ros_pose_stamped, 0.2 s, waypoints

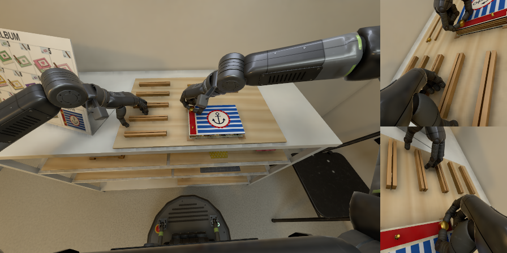R 478 -33 893, 0 0 -100, 63 78 0, 4, tips 17 33 106, 18 61 107, 7 44 63, -10 41 57, -21 40 52. L 460 187 883, 1 0 -100, -70 71 -1, 69, tips 15 -5 124, 20 -89 125, 5 -89 125, -13 -89 122, -27 -92 108. Base. Head -3 47. Camera 140 -4 1271, 57 -4 -82, -5 -100 1
right_pose: {position: {x: 0.4776, y: -0.0332, z: 0.8933}, orientation: {x: 0.334, y: 0.943, z: 0.000, w: 0.002}}
right_gripper: {position: 0.0039}
right_thumb: {thumb_x: 0.0173, thumb_y: 0.0333, thumb_z: 0.1057}
right_index: {index_x: 0.0181, index_y: 0.0607, index_z: 0.1072}
right_middle: {middle_x: 0.0065, middle_y: 0.0437, middle_z: 0.0633}
right_ring: {ring_x: -0.0096, ring_y: 0.0408, ring_z: 0.0568}
right_little: {little_x: -0.0214, little_y: 0.0402, little_z: 0.0515}
left_pose: {position: {x: 0.4604, y: 0.1870, z: 0.8828}, orientation: {x: -0.379, y: 0.925, z: -0.002, w: 0.002}}
left_gripper: {position: 0.0686}
left_thumb: {thumb_x: 0.0148, thumb_y: -0.0051, thumb_z: 0.1240}
left_index: {index_x: 0.0205, index_y: -0.0887, index_z: 0.1254}
left_middle: {middle_x: 0.0046, middle_y: -0.0888, middle_z: 0.1247}
left_ring: {ring_x: -0.0126, ring_y: -0.0895, ring_z: 0.1219}
left_little: {little_x: -0.0274, little_y: -0.0916, little_z: 0.1084}
base: {forward: 0.0000, left: 0.0000, turn_left: 0.000}
head: {pan: -0.054, tilt: 0.821}

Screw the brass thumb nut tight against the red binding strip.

right_pose: {position: {x: 0.4774, y: -0.0338, z: 0.8932}, orientation: {x: 0.492, y: 0.870, z: -0.001, w: 0.002}}
right_gripper: {position: 0.0000}
right_thumb: {thumb_x: 0.0193, thumb_y: 0.0433, thumb_z: 0.1007}
right_index: {index_x: 0.0196, index_y: 0.0511, index_z: 0.1024}
right_middle: {middle_x: 0.0065, middle_y: 0.0445, middle_z: 0.0629}
right_ring: {ring_x: -0.0106, ring_y: 0.0428, ring_z: 0.0558}
right_little: {little_x: -0.0210, little_y: 0.0401, little_z: 0.0515}
left_pose: {position: {x: 0.4596, y: 0.1874, z: 0.8780}, orientation: {x: -0.379, y: 0.925, z: -0.001, w: 0.000}}
left_gripper: {position: 0.0688}
left_thumb: {thumb_x: 0.0158, thumb_y: -0.0057, thumb_z: 0.1242}
left_index: {index_x: 0.0206, index_y: -0.0878, index_z: 0.1254}
left_middle: {middle_x: 0.0047, middle_y: -0.0889, middle_z: 0.1250}
left_ring: {ring_x: -0.0126, ring_y: -0.0889, ring_z: 0.1218}
left_little: {little_x: -0.0275, little_y: -0.0919, little_z: 0.1085}
